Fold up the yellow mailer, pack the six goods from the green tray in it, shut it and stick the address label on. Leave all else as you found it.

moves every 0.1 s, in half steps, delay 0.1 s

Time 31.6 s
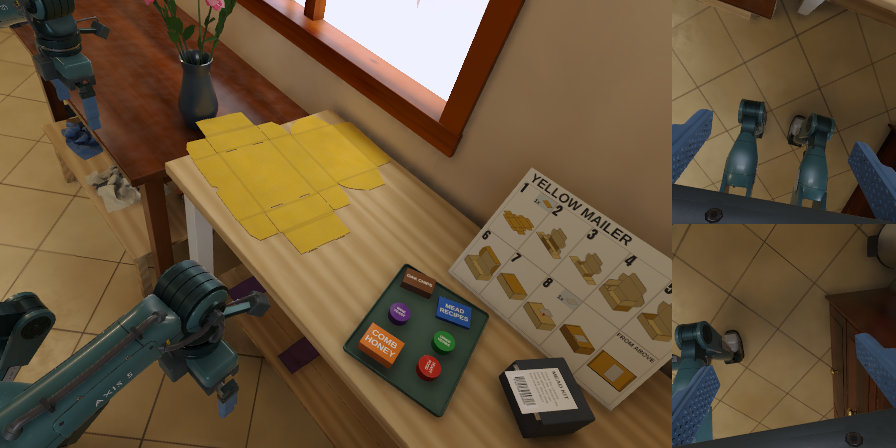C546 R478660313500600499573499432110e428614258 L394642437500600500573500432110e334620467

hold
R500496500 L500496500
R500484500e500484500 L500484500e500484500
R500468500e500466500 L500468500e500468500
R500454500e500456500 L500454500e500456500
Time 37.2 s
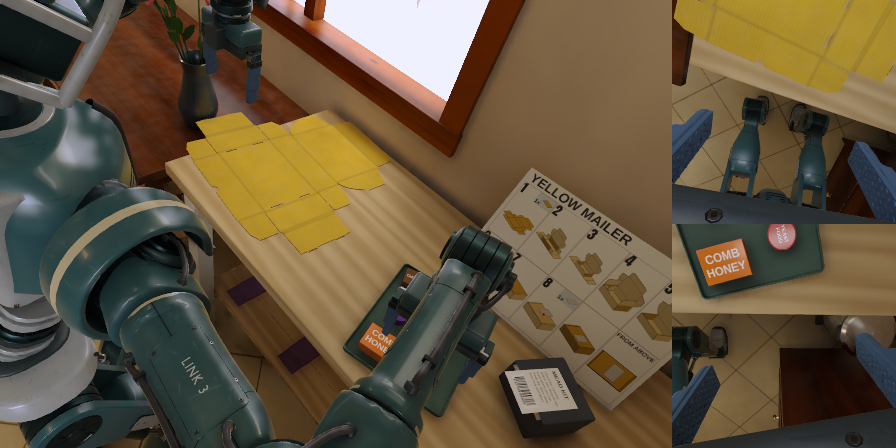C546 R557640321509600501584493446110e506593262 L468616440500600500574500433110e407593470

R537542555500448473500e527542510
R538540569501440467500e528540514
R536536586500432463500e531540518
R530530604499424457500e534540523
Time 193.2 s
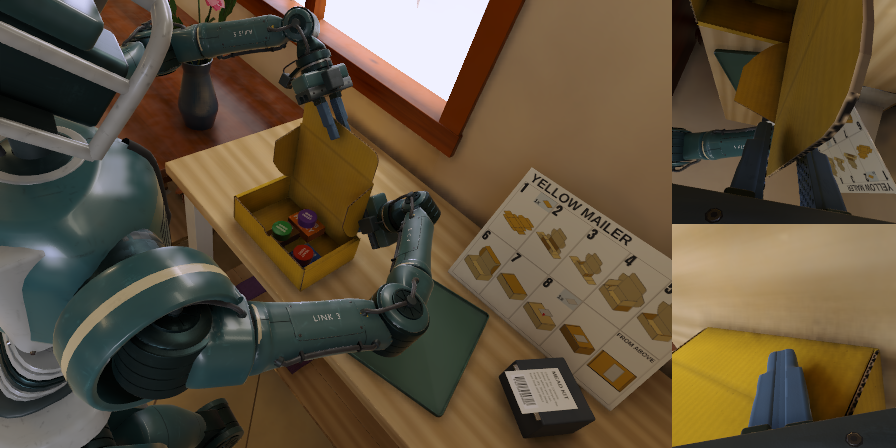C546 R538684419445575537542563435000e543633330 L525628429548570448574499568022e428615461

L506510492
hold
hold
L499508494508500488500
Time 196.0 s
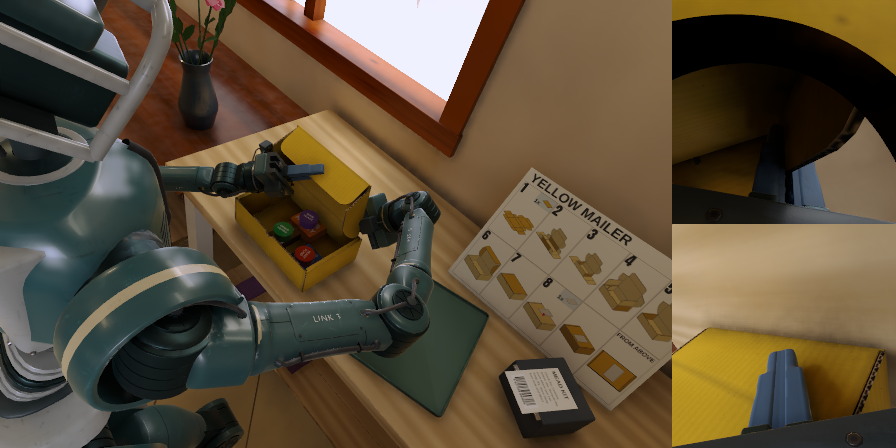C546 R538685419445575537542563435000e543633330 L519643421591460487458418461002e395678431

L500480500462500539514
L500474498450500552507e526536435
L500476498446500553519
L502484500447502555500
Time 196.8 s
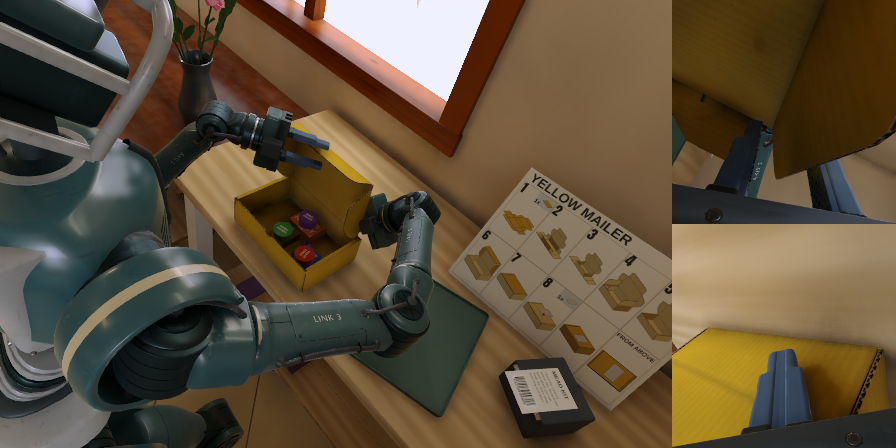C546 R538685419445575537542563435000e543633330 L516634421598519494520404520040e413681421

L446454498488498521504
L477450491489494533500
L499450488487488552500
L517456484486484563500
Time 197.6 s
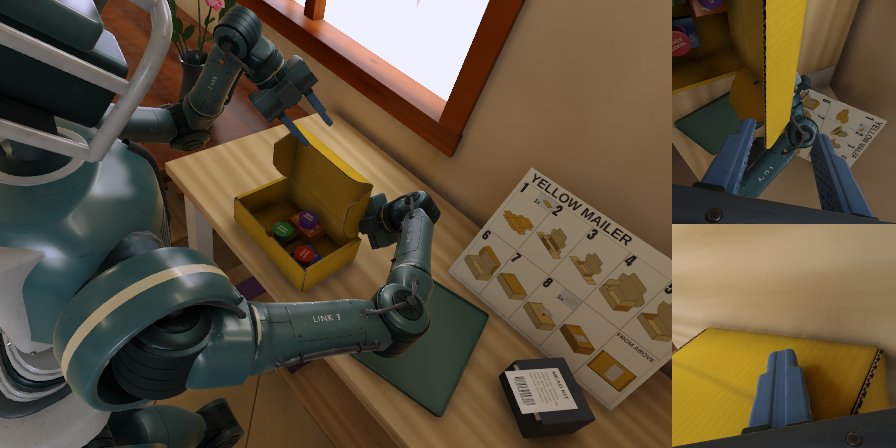C546 R538684419445575537542563435000e543633330 L513619417564577498569443544046e445645441

L546524496484482567500e536376504
L544524496486482563500e537390483
L540522497488484554500e542406466
Re500498500 L536520496488488548500e540416452
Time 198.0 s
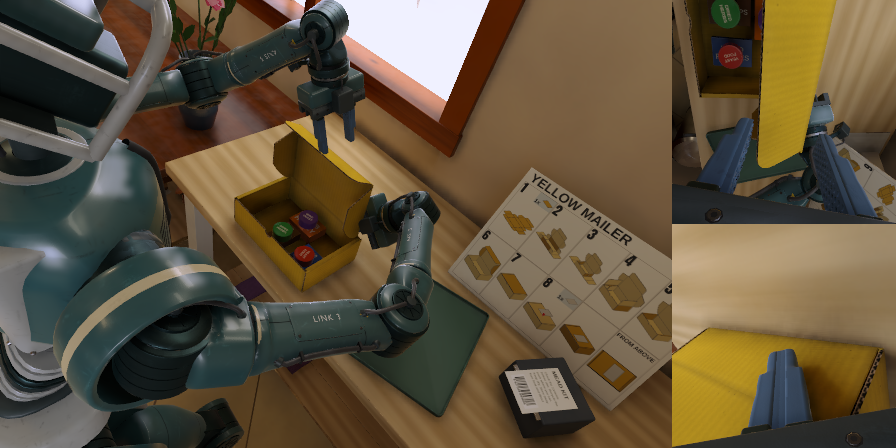C546 R538684419445575537542563435000e543633330 L522623416522597495580485559050e454618442

L532516497489490541500e537426445
L526514498491492533500e534440441
L522512497494494526500e532450435
L520512498495494522500e532454425
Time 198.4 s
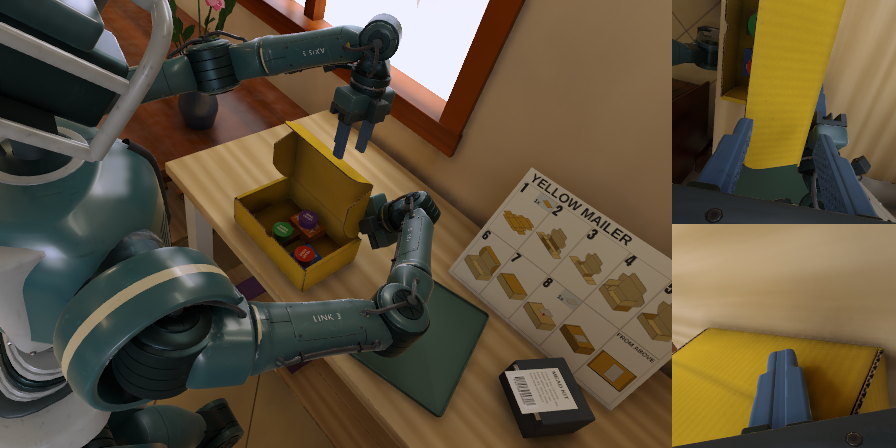C546 R538684419445575537542563435000e543633330 L528626415494599488575513564050e462602431

L514506499497494515500e522466435
hold
hold
hold
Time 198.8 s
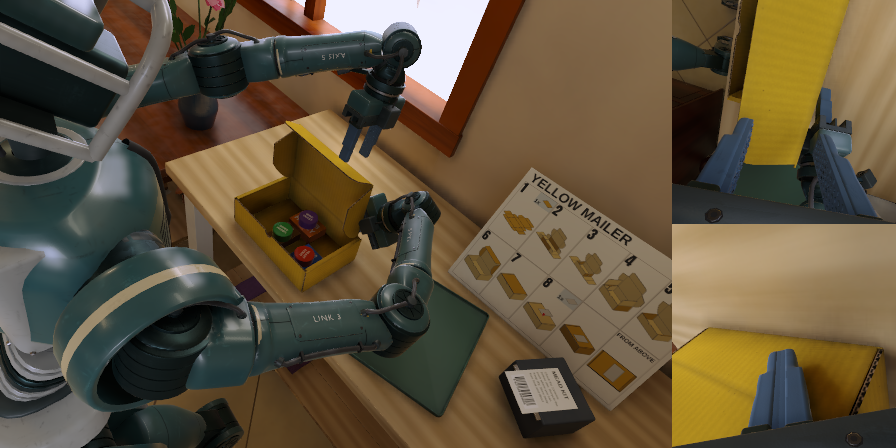C546 R538684419445575537542563435000e543633330 L530627415485598486572521566050e467595419

hold
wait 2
L502502500
hold
hold
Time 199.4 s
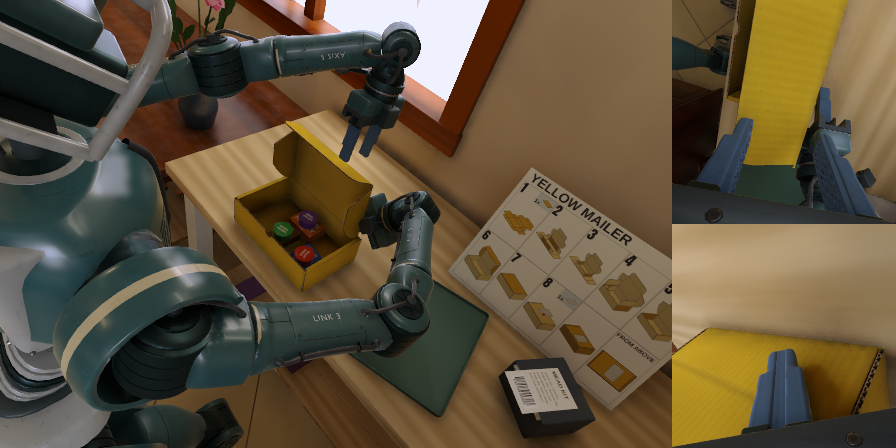C546 R538684419445575537542563435000e543633330 L530628415485598486572520566050e467595419

hold
L501522494498502500500
L499542488498504500500e495520524
L495552485e490522535
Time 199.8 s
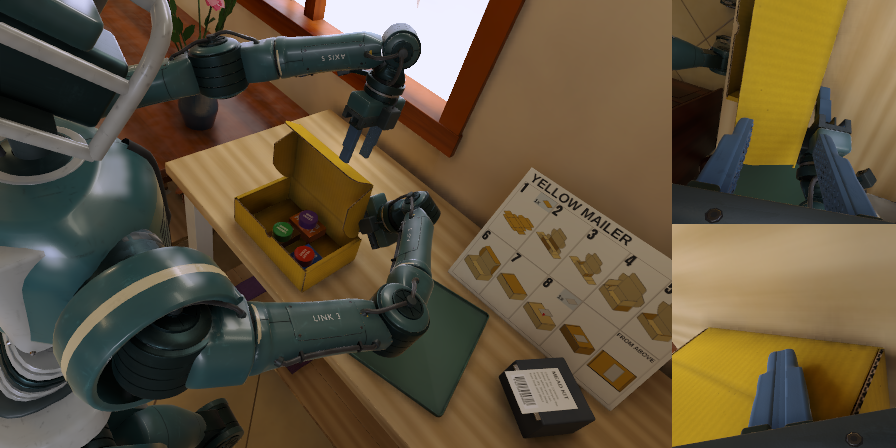C546 R538684419445575537542563435000e543633330 L531629414485598486572521566050e467596419

L486546483502500500500e483514543
L479540478503500497500e475512551
L471538474503500497500e471510552
L469550472502500498500e474516547
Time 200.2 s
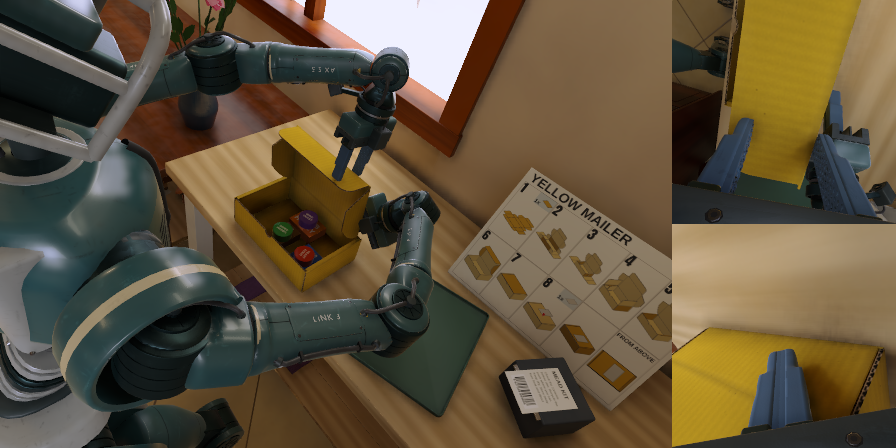C546 R538684419445575537542563435000e543633330 L528636411486598488573518565049e463599428

L471560474502500498500
L474566477503500497500
L478572483505500495495
L485570487511500487500
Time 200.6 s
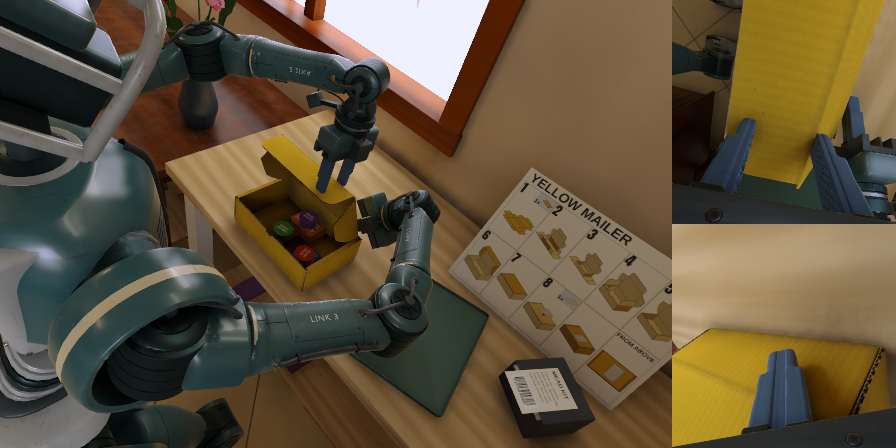C546 R539684419446575538542563435000e543633330 L521640404491599492574512566046e458599436

L490562494520500479489
L496554499524500472500
L498546502526498470500
L501544506526498470500
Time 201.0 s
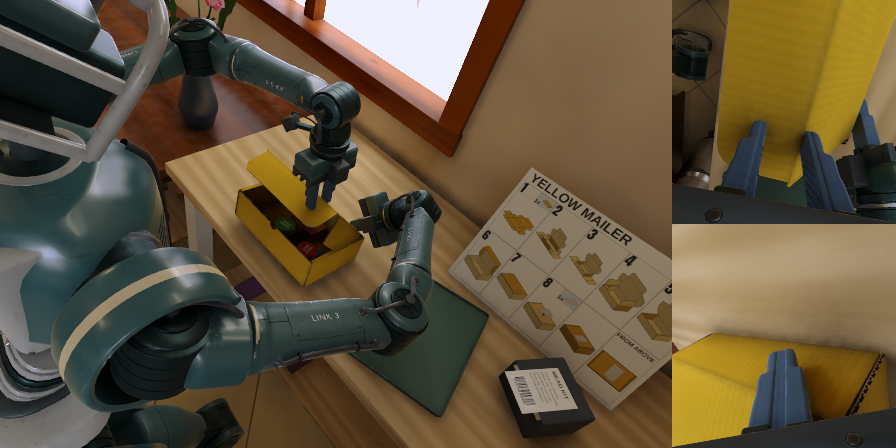C546 R539684420447575538542563435000e543633330 L516647400505600505575493566029e453599441

L504542507526500470500
L506540509526500470500
L507538511528500469503
L507538511528500469503
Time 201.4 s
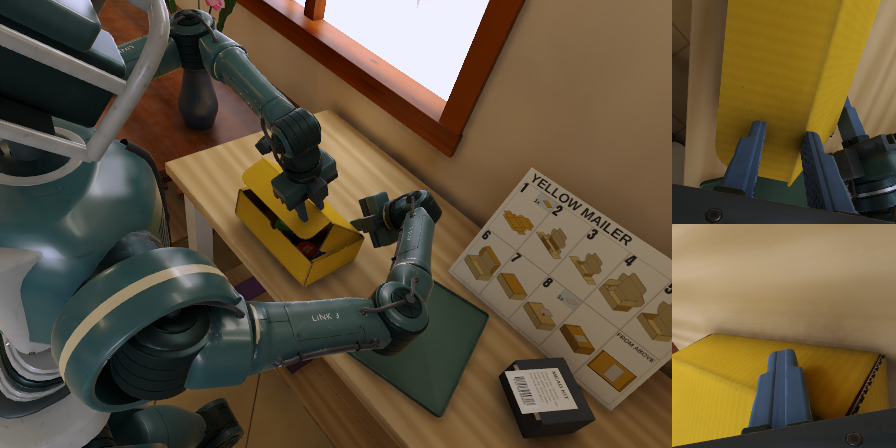C546 R540684420447575538542563435000e543633330 L514652398526594523570465562030e451597442

L507540511528500469503
L504542507526498471497
L495530495524500472500
L492532492519500477500
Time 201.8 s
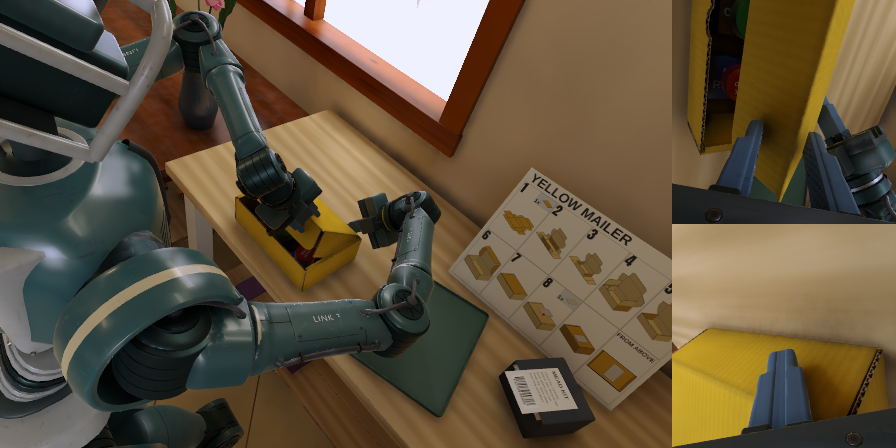C546 R539684419445575537542563435000e543633329 L514658398545580540560440553034e454597440

L490538490514500482500
L487544489506500492515
L487544489497500505508
L490532490482500520500
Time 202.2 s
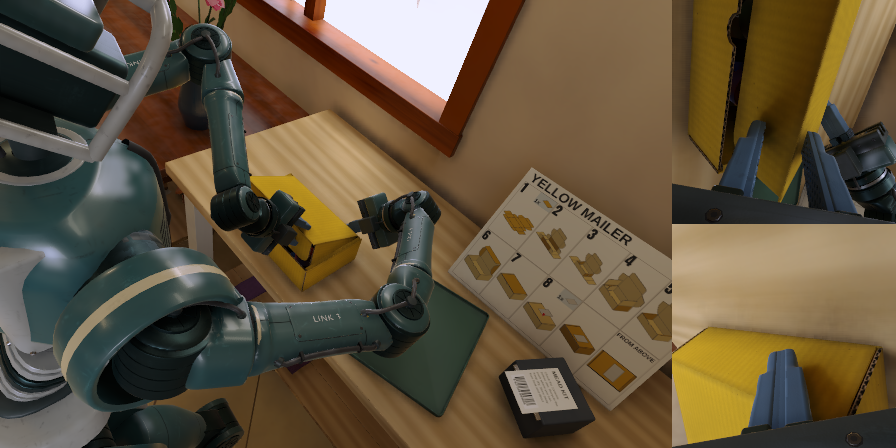C546 R539684419445575537542563435000e543633330 L510666395553570547552429547035e458601436

L491516490470500531500
L491510490467500536497
L489512488467500536511
L487516487474500529500
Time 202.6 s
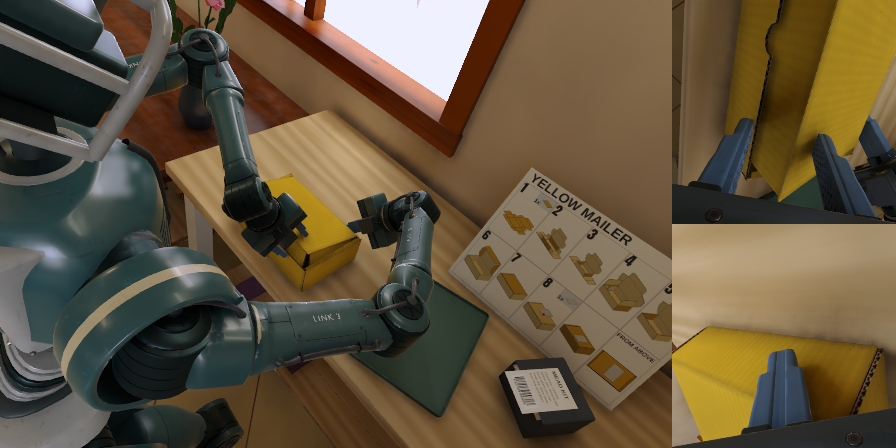C546 R538684419445575537542563435000e543633330 L508671393538586534564449557046e455604440

L487520487480500521500
L490528490
L495532495497500505500
L497526497
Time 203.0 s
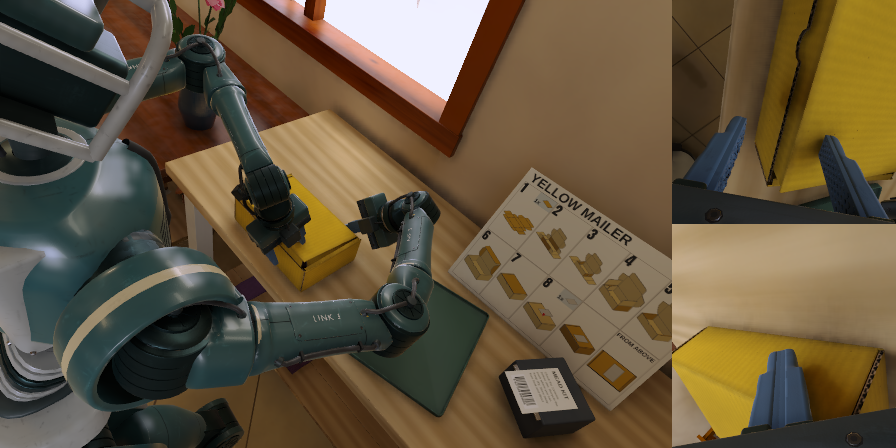C546 R538684419445575537542563435000e543633330 L506675391524595520571469563060e454609442

L500518498
L500512500
L500510500
L500508500
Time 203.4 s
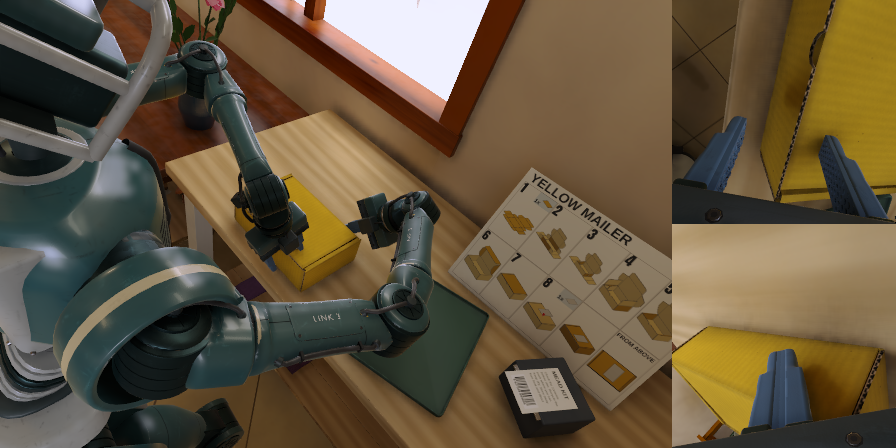C546 R538684419445575537542563435000e543633330 L505679390523595521571469563060e454611442

hold
hold
L494462508498502502500
R507496496 L486424518497506503492
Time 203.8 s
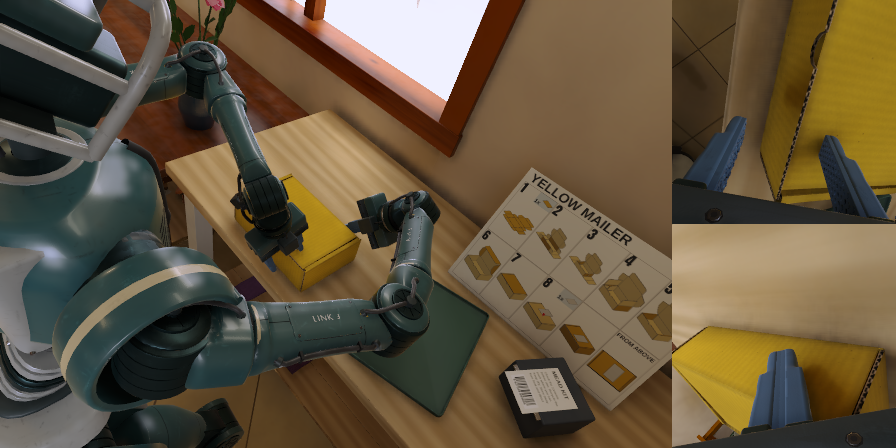C546 R538684419445575537542563435000e543633330 L505679390524595521571468563060e454611442

R537476475 L465420543494512501500
R571454451500504500500 L441450565491520504487
R579446433503522495500 L430468579491522506500
R563446426506542492514e532468368 L431474583491524506492
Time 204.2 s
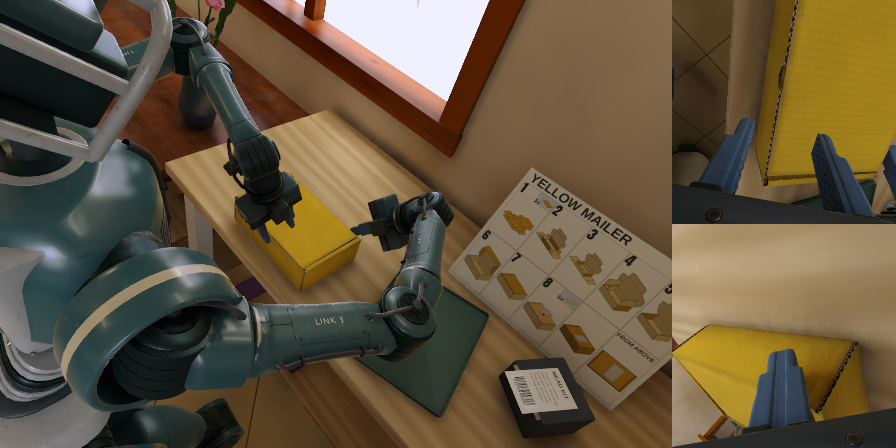C546 R546680414445575537542563434000e545630326 L498666398523596515577472558044e443604451

R532448423508552490509 L445476582493522504500
R504452427508556492500 L461478583493520504500
R488452427510558491505 L481476588493520504494
R482450420510564490500 L502472600493520506500
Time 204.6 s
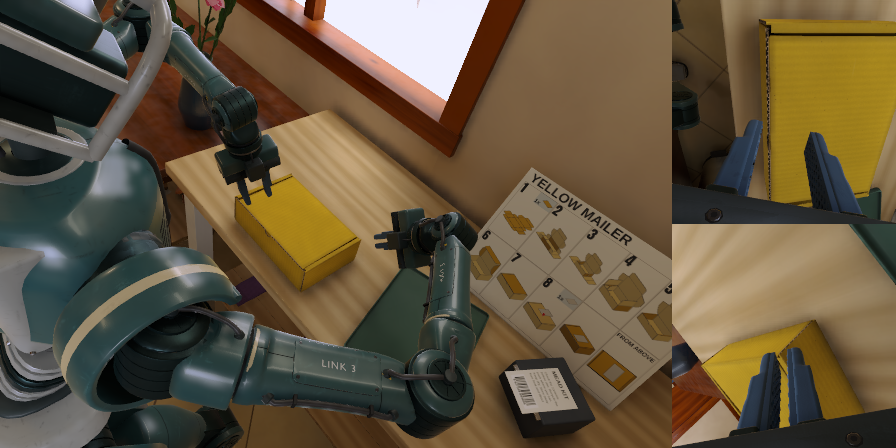C546 R554668398467576556521564426008e549624296 L486661416522597506586478546036e419604463

R501456424512566489506 L511476584495518503500
R542470441512568491500 L509486549497510503500
R579488458512568491505 L504496520498504502500
R598498470512570489500
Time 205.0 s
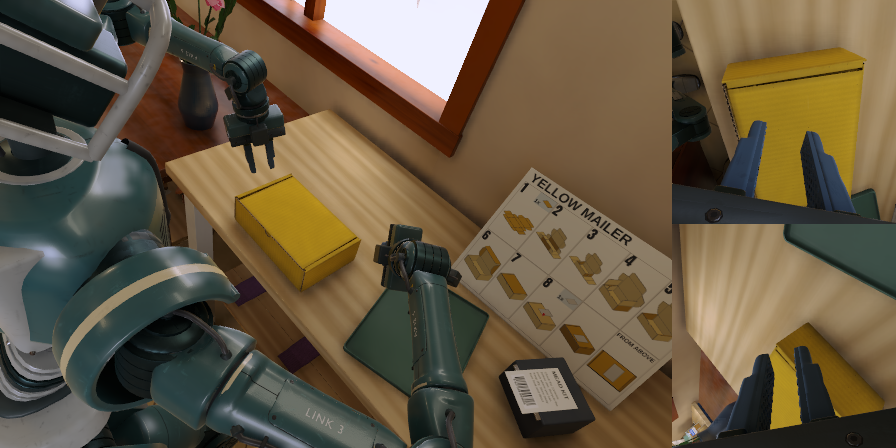C546 R556659383504571570492570429019e543617271 L487656432520598498591482537030e409604466

R603504475511570487506
R604502479511570487500
R606502478511570487506
R608504480511572487500
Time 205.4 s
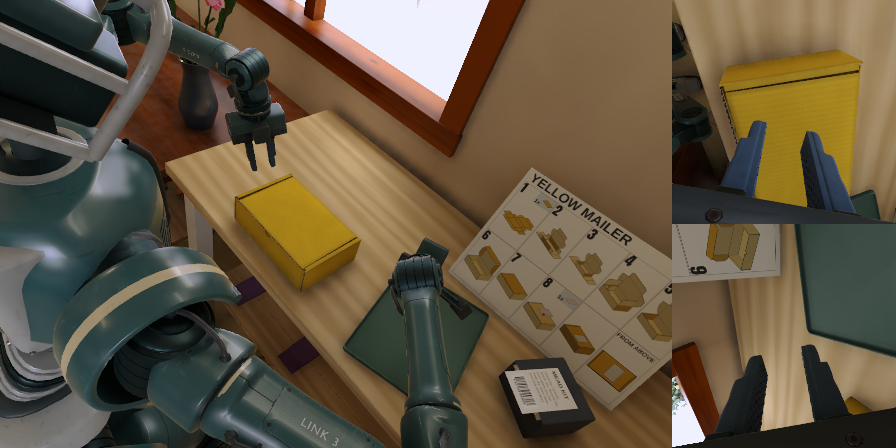C546 R576659377544564563466577446030e541619269 L487656432519598498592483536030e409604466

R607512482511572487505e521522557
R604524489511572487500
R600534496509562488500
R591544502506546492500
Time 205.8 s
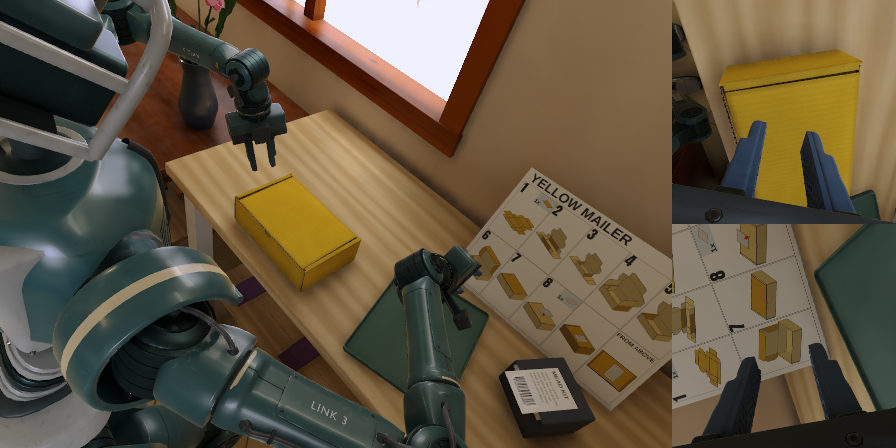C546 R598662373575554538453584474041e545624279 L487656432519598498591483536030e409604466

R568536503503528495500
R533520501
R508504500500504500500
hold
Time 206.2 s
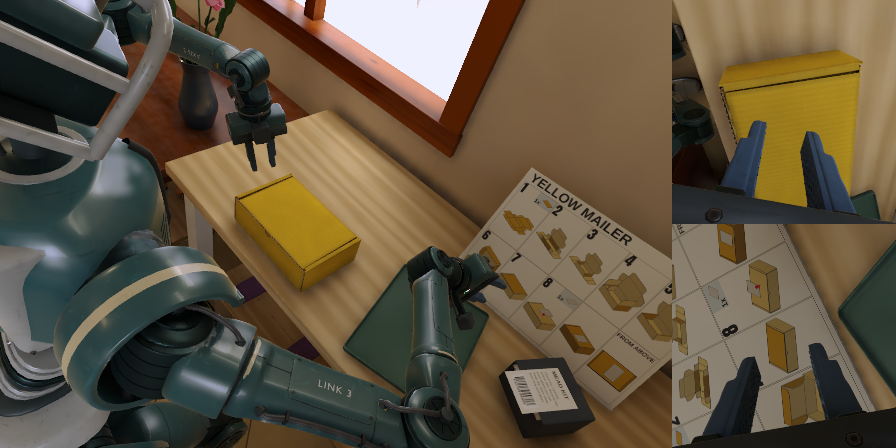C546 R612669373584550522452587487041e547629290 L487656432519598498592483536030e409604466

hold
hold
B499499499
B492495495
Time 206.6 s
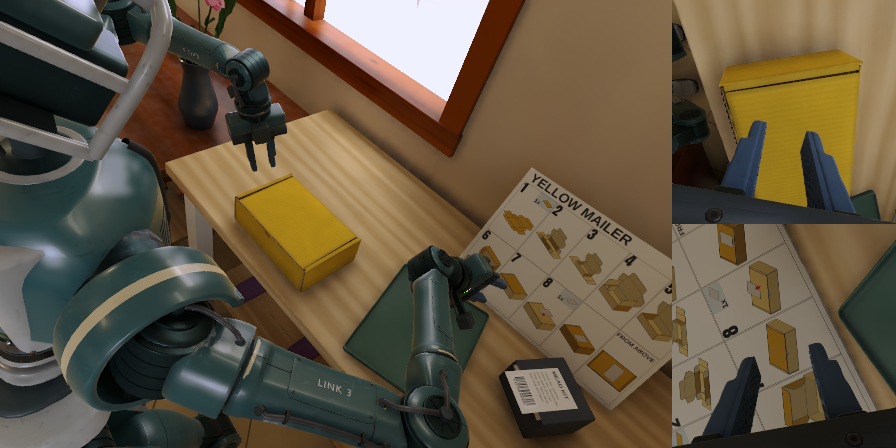C546 R612669373584550521451586488041e547629290 L487656432519598498592483536030e409604466

L500500500 B479488488
R499500496 B465480480
B456475474
B454474472
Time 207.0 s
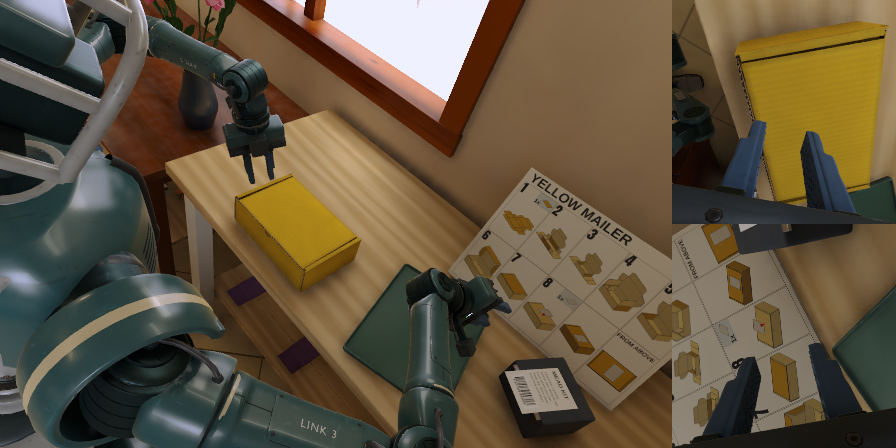C546 R610669355585550517451586490041e543629278 L487656419519598497593483533030e410604458

B459476475
B470482482
B484491490
hold
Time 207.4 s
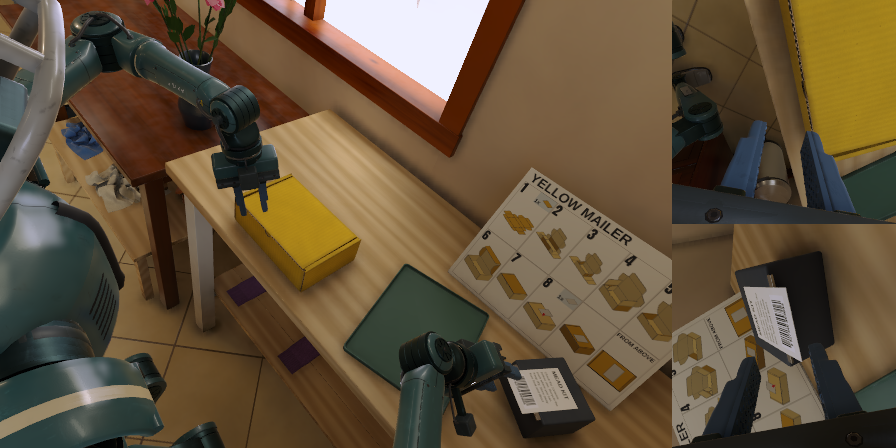C546 R604669325586550512450586493041e532629251 L486655397519598497595482526030e412604440

hold
hold
hold
hold
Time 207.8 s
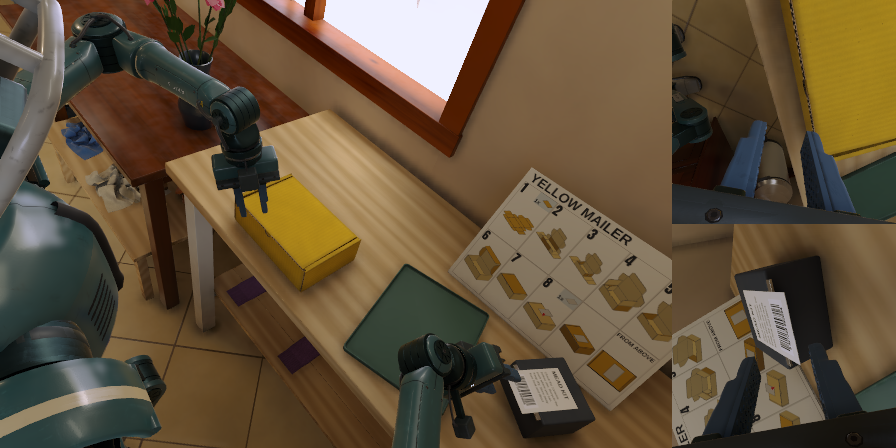C546 R604669325586550512450586493041e531629250 L487656398519598496595483526030e412604439

hold
R525510501
R547518500
R550524503
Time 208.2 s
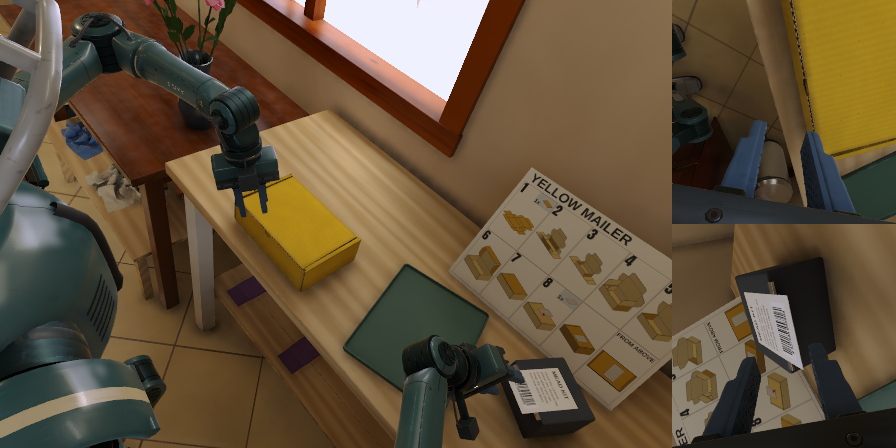C546 R608670325586550512450586493041e531629251 L486656397519598496595483526030e412604439

R538520506
R521512503
hold
hold
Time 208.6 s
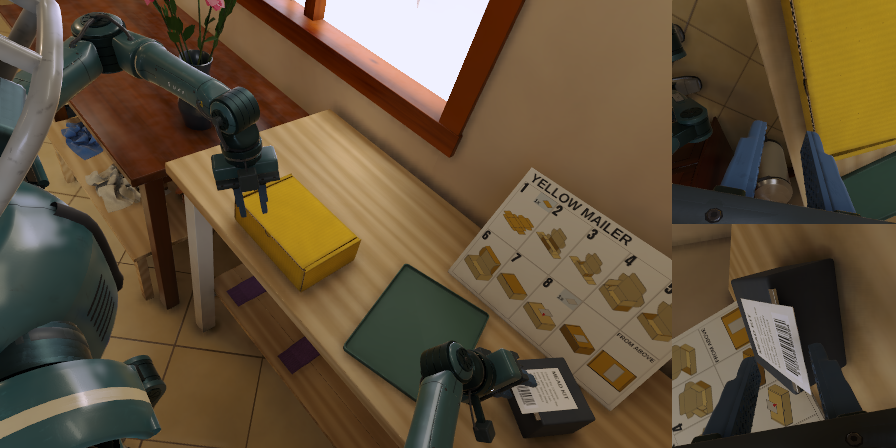C546 R615673326586550512450586493041e532631255 L487656398519598496595483526030e412604439

R498500500500500500460
hold
hold
hold
hold
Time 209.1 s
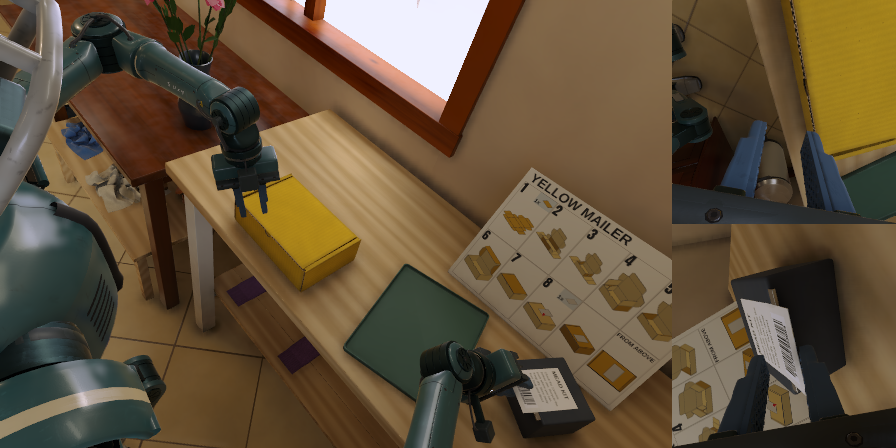C546 R614673326586550512450586493022e532631255 L487656397519598496595483526030e412604439

hold
hold
hold
R498508498
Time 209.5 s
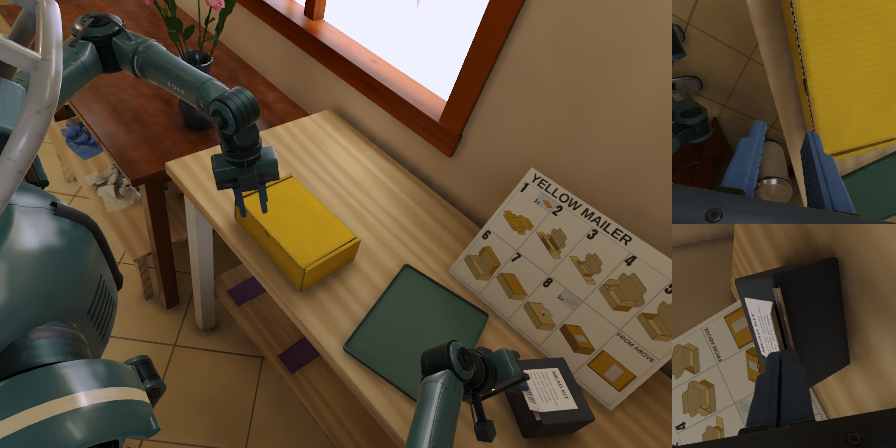C546 R615672326586550512451587493000e532631255 L486656397519598496595483526030e412604439

hold
hold
R496494499
R494480499
R489462498
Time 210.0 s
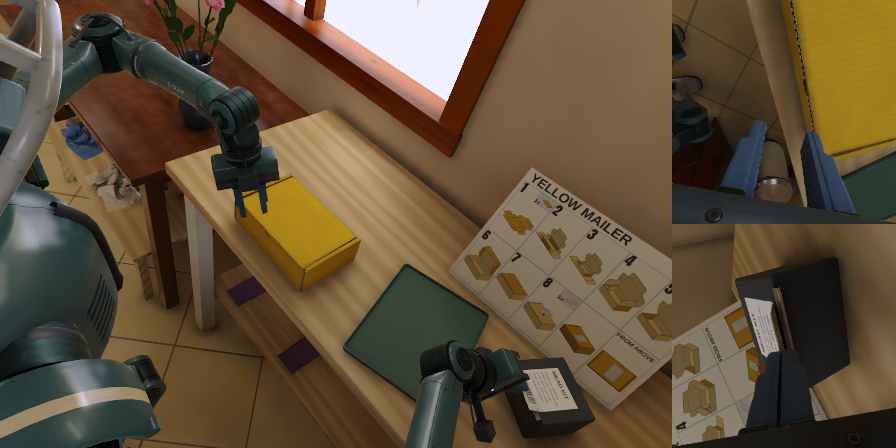C546 R615672326586550512451587493000e532631255 L487656398519598496595483526030e412604439

R489450496
R485444497
R477440499
R455440516
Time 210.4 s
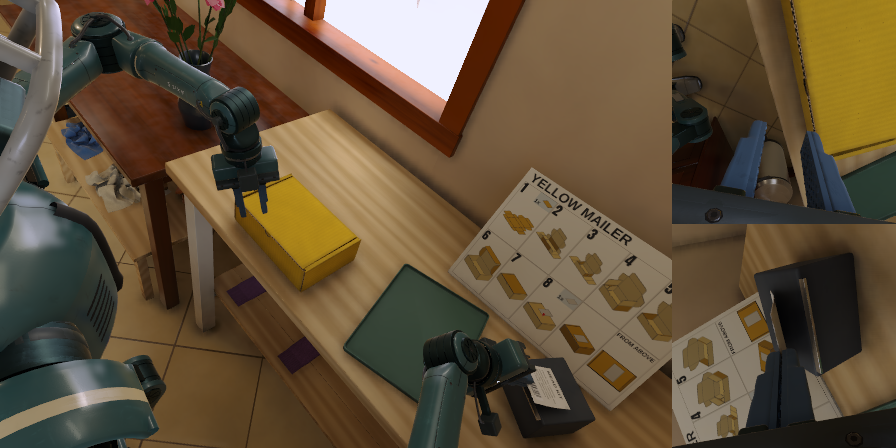C546 R612663325586550512450586493000e532627252 L487656397519598496595483526030e412604439

R430450536
R415470558
R410488572e511498549 L503500503500500500497
R406498581500492498500 L513506520502504502500
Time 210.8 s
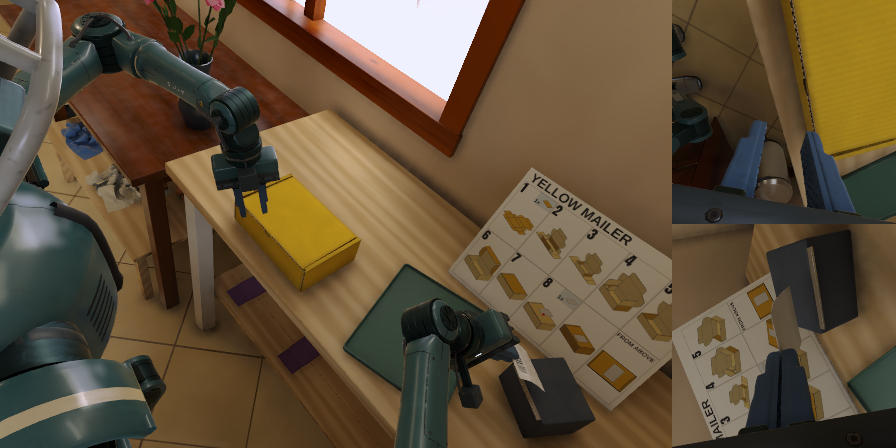C546 R599653332585550512450586493000e533625253 L487656397519598496595483526030e412604439

R404500581500484498500 L524510542503510503491
R405504579500480500500 L535516562506514507500
R407502578500480502500 L542518575506516507494
R405502579500478502500 L547520580508516506500
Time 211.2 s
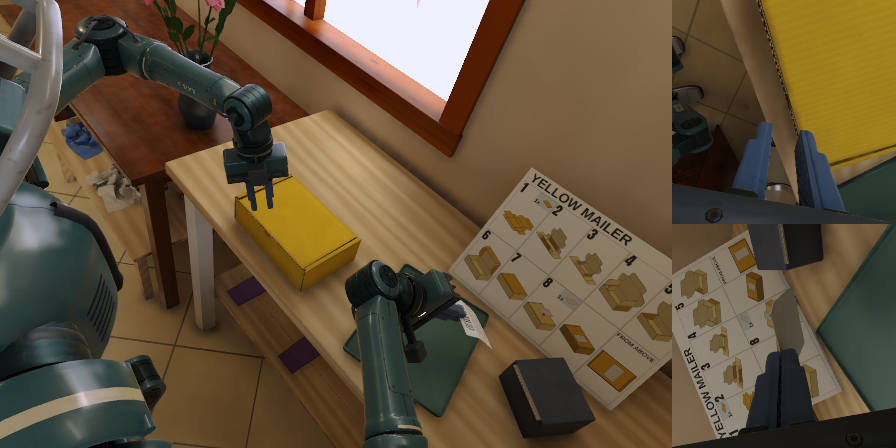C546 R579652349584550520452587489000e534626264 L491657405516599497597485520020e414605439

R405500579500478500500 L545520582508516506495
R405500579500480500500 L545520582508518506500
R405500579500480500500e496496571 L547518582508518506492
R405500579500478500500e494480573 L547520582508518506500
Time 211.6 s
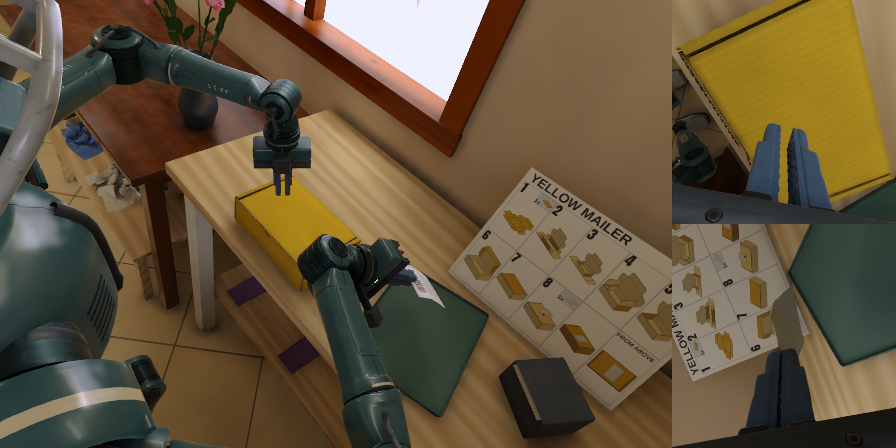C546 R559652366580550533453587481000e534628276 L500662422510599500599490507008e421607436

R407498577500478500500e494466571 L544518576508516506500
R407500577498478500500e487470577 L534514560507512505500
R407500578498480500500e481468580 L523508538505508503500
R407500578500480500500e475466581 L510504518
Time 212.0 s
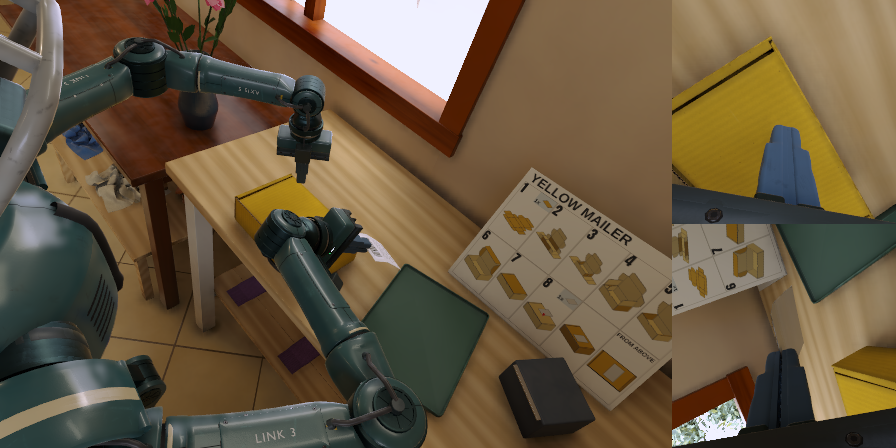C546 R540652383574550544457586474000e532623292 L509665437505600503600495496000e431609432

R407498578500480500500
R407504578500480502500e462478578
R408506582500482502500e453476582 L502498500
R418514580e442470587
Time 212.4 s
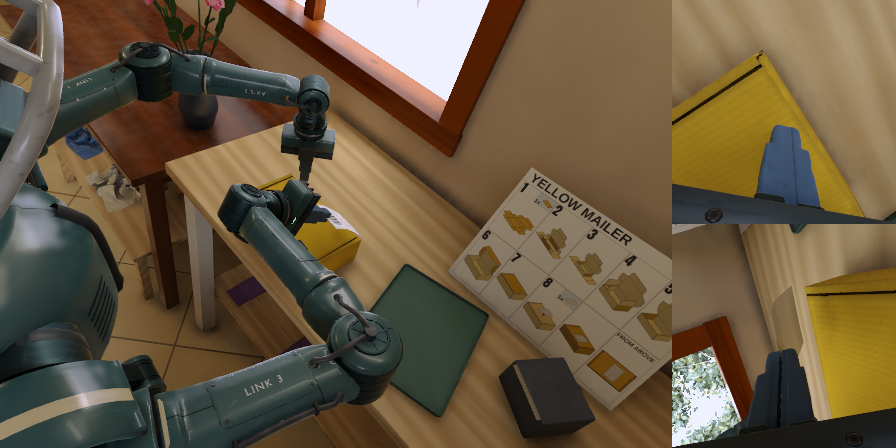C546 R520653400567551554461586468000e526617309 L510666440505600504600495494000e433610431

R429518574500496500500e437484582
R457512545
hold
R502500500
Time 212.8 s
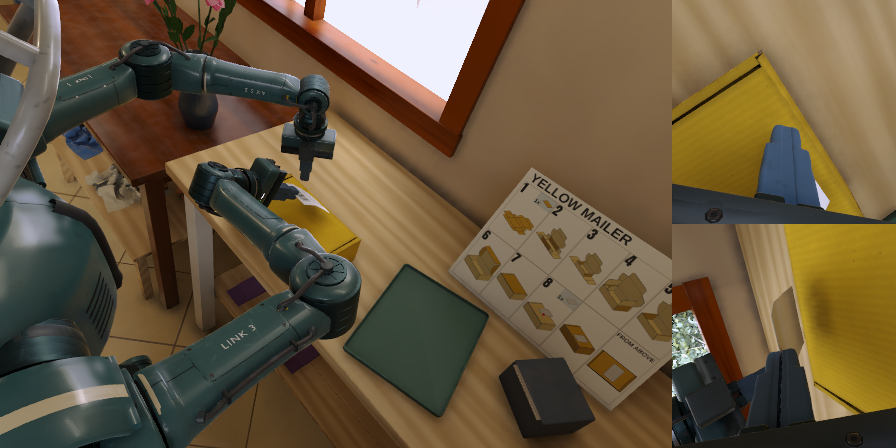C546 R505655414564551557462586466000e515614324 L511666440505600504600495494000e433609430

hold
hold
hold
hold
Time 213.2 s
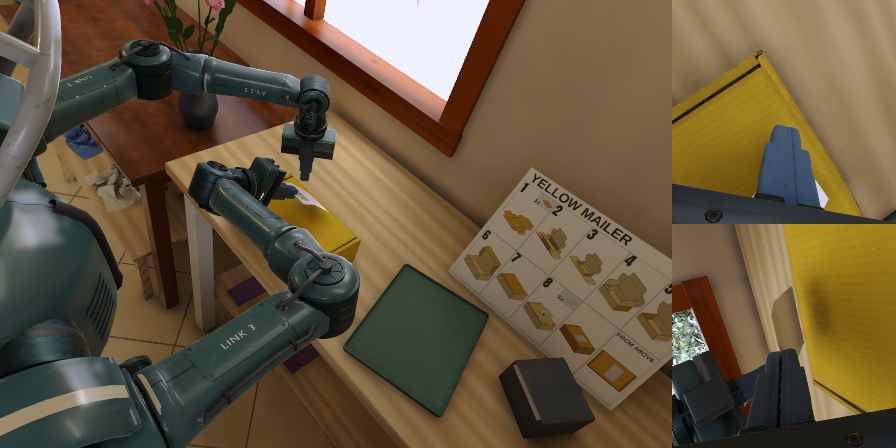C546 R506655414564551557462586466000e515614324 L511666440505600504600495494000e433609430

L498498502
hold
hold
hold
R500520502e494498508 L512510481500528502500
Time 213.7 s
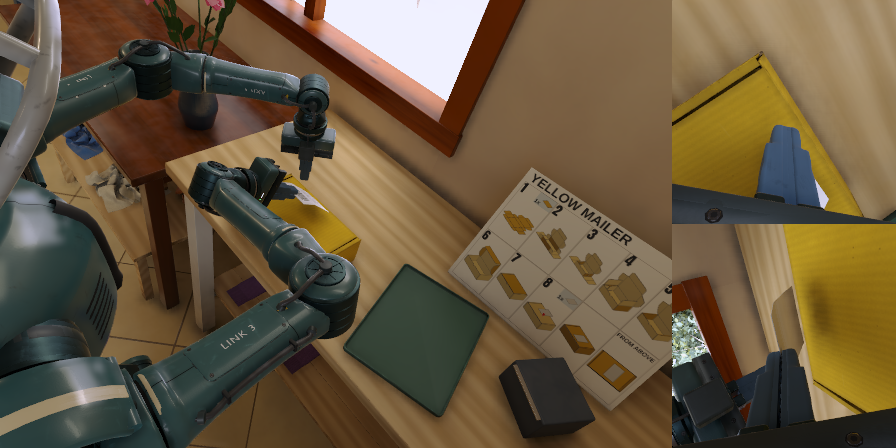C546 R506655414564551557462586466000e515614324 L510666440505600504600495494000e433609431

R498538502502502498500e490496510 L521520465499558504500
R495542497e492504508 L527526455497572507500
R490536494e492512508 L525522455497572507500
R488536491e492506508 L526522453499570506500
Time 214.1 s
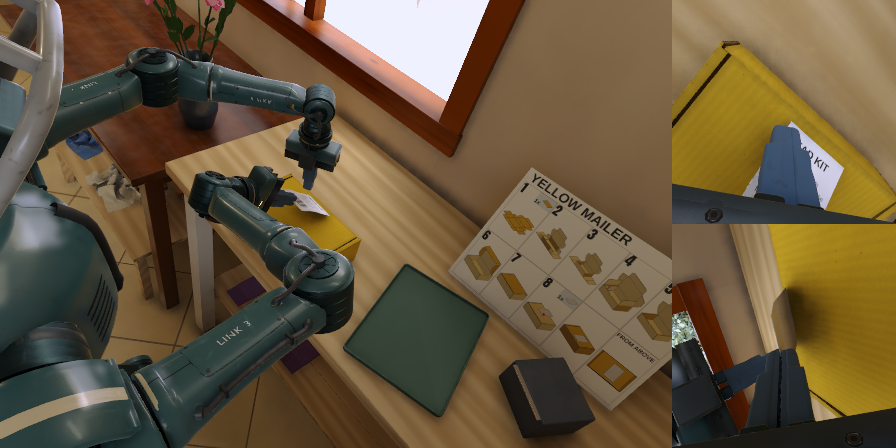C546 R505661414565550557463587467000e513614326 L514669434503600502593498462000e437611428

R489536488e490494510 L523524458499566504500
R490534490e492498508 L514522472498544502500
R490532494 L506520488498520502500
R495524495 L502520500500504500500
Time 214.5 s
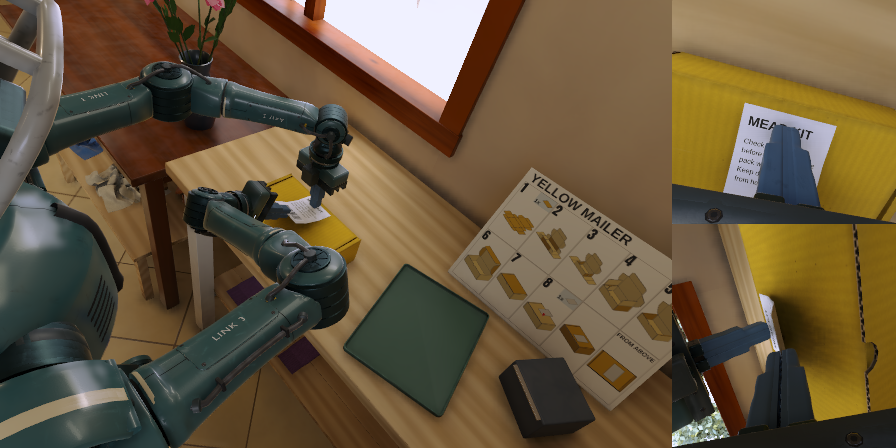C546 R503669412565550557463587467000e512614328 L518674426500600500567500426000e443614423

R497516497500500500514 L500522500
R500508498500500500509 L500516500
hold
hold
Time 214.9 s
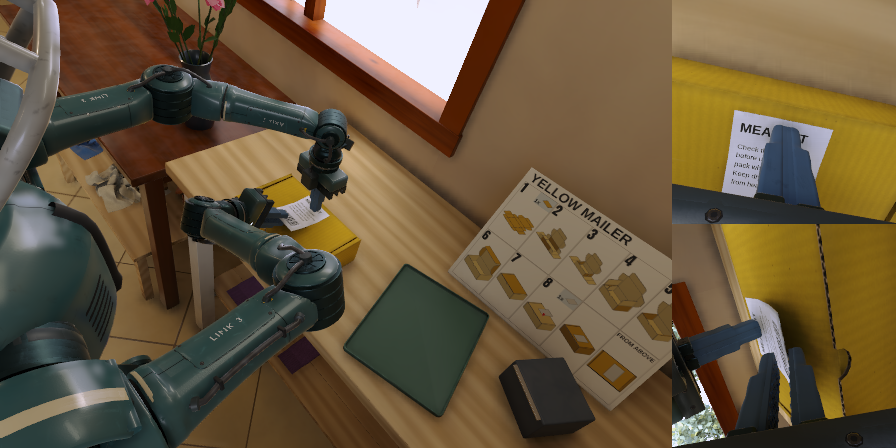C546 R502673412565549558463587467013e511617328 L519676426501600500566500425000e444615423

R500502498
R487498489
R474496475
R461498462
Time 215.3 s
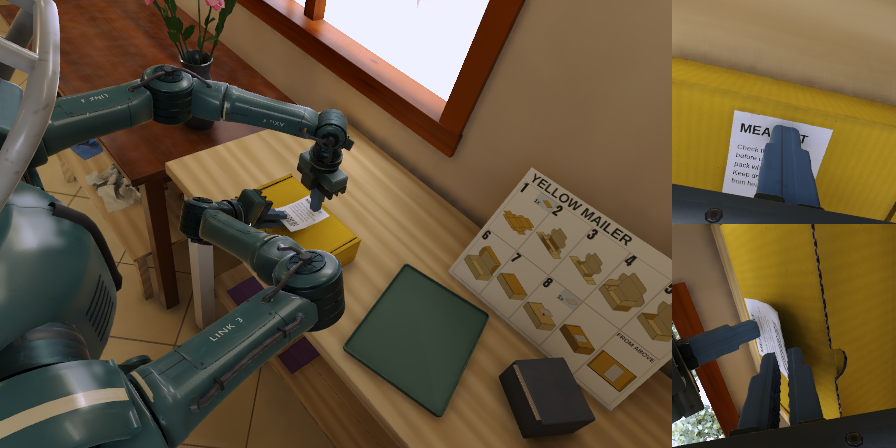C546 R501673410565550557463587467008e511617328 L519676426501600501566500425000e444615423

R458504452
R472522451
R492542455e502508498
R513554468e500498500
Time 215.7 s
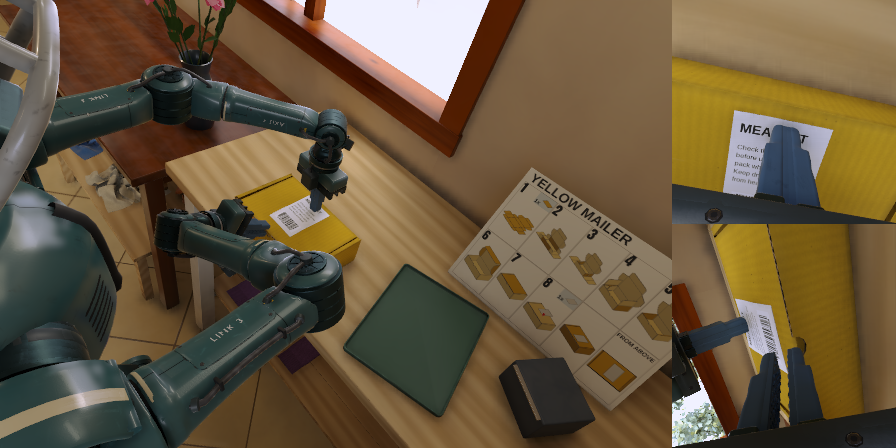C546 R493673401565549558463587467008e512617327 L519676426501600501566500425000e444615423

R525550484 L498514498
R526532498 L492514494
R517514504 L482516486
R508502506 L469516472
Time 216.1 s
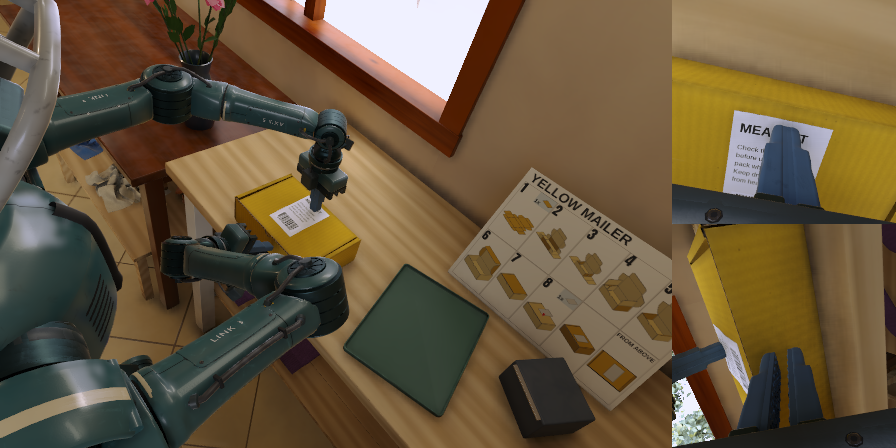C546 R496683397565549557463587467008e512618326 L519676426501600501566500425000e443614423

L457516463
R503500503 L452516460
L452514460
L452514460
